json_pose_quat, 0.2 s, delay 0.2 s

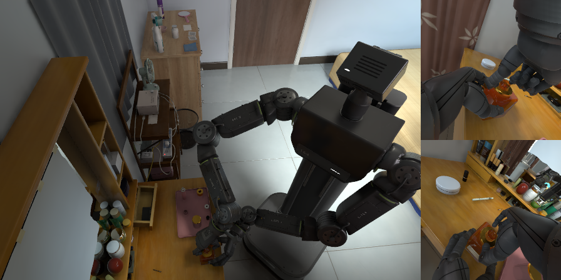R 562 -135 821, 7 15 -99, 91 -42 0, 26, tips 13 13 91, 13 65 92, 5 37 57, -9 35 51, -18 34 45. L 548 -131 796, 72 -56 -41, -62 -78 -1, 52, tips 13 -10 105, 17 -75 107, 3 -74 106, -10 -75 102, -23 -72 92. Base. Camera 771 92 1805, -47 -46 -75, -70 72 0
{"right": {"position": [0.562, -0.135, 0.821], "rotation": [0.045, -0.839, -0.537, -0.069], "gripper": 0.026, "thumb": [0.013, 0.013, 0.091], "index": [0.013, 0.065, 0.092], "middle": [0.005, 0.037, 0.057], "ring": [-0.009, 0.035, 0.051], "little": [-0.018, 0.034, 0.045]}, "left": {"position": [0.548, -0.131, 0.796], "rotation": [0.177, 0.792, -0.277, 0.515], "gripper": 0.052, "thumb": [0.013, -0.010, 0.105], "index": [0.017, -0.075, 0.107], "middle": [0.003, -0.074, 0.106], "ring": [-0.010, -0.075, 0.102], "little": [-0.023, -0.072, 0.092]}, "base": [0.000, 0.000, 0.000]}

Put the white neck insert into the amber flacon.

{"right": {"position": [0.562, -0.135, 0.853], "rotation": [0.042, -0.838, -0.539, -0.070], "gripper": 0.033, "thumb": [0.012, 0.008, 0.092], "index": [0.012, 0.071, 0.093], "middle": [0.005, 0.036, 0.062], "ring": [-0.008, 0.035, 0.054], "little": [-0.017, 0.032, 0.049]}, "left": {"position": [0.548, -0.131, 0.795], "rotation": [0.176, 0.791, -0.278, 0.515], "gripper": 0.037, "thumb": [0.011, -0.051, 0.090], "index": [0.017, -0.062, 0.107], "middle": [0.004, -0.054, 0.101], "ring": [-0.010, -0.068, 0.102], "little": [-0.024, -0.073, 0.092]}}
